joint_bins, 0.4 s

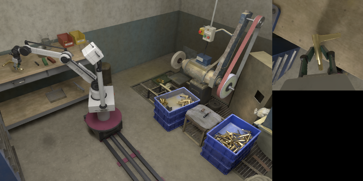R joints 9 43 79 -5 71 -164, 907 -165 970, 31 -14 -94, -42 -91 -1, 25. Torso joints 21. Base. Camera -132 2025 2179, -11 -79 -60, -99 14 1

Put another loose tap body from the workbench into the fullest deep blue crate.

127 76 146 128 128 129 0 128 128 128 128
